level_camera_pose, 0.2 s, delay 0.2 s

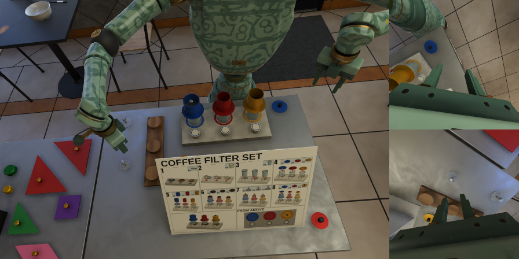R -320 715 380, 1 100 1, -69 0 72, 29. L 373 634 531, 0 100 1, 81 1 -59, 54. Base. Camera 838, -8 85 52, 100 9 0
R420679345501600501431500572029 L593659383500600501581501441054 B500500500

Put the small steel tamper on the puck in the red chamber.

R413688340500600500431500572029
